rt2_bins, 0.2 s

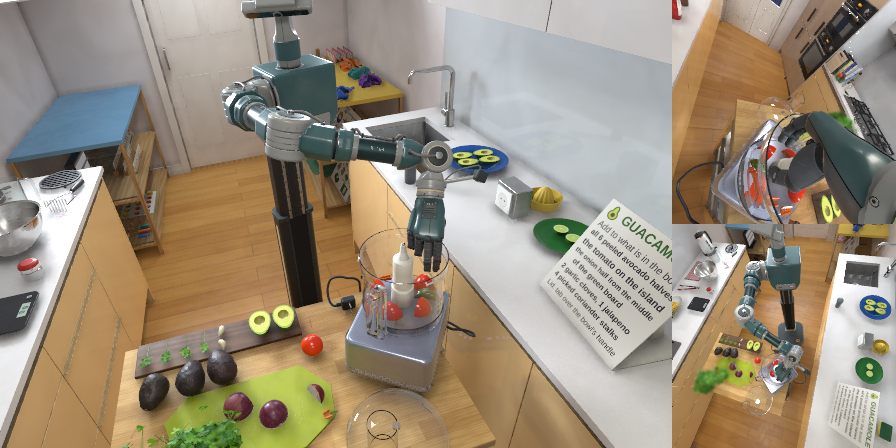R 675 10 260, 0 0 -100, 71 -71 0, 39, tips 15 20 124, 23 74 125, 6 74 125, -10 40 66, -21 40 59. Base. Camera 1235 -526 886, -73 39 -56, 51 86 -7

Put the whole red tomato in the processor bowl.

0 128 128 152 128 128 128 153 128 128 128 128 128 128 128 128 128 128 128 128 128 128 128 128 128 128
